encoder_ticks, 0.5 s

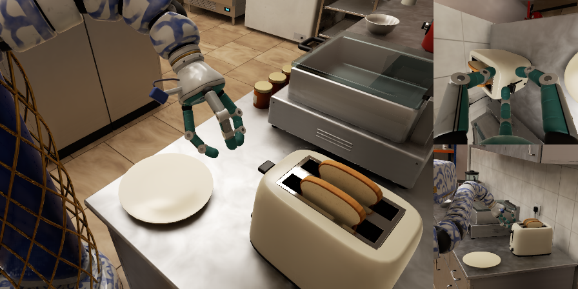R joints -59 33 -27 3 -39 -31 -92, 206 711 239, 61 39 -68, -69 -14 -71, 41, tips 0 -29 147, 25 14 147, -25 14 147. Torso joints 552. Camera 641 668 606, -76 4 -65, 6 100 0
1379,2421,1742,2077,1599,1691,1001,41,0,-29,147,25,14,147,-25,14,147,552

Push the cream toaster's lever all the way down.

1449,2445,1672,2034,1611,1762,914,41,0,-29,147,24,15,147,-24,15,147,553
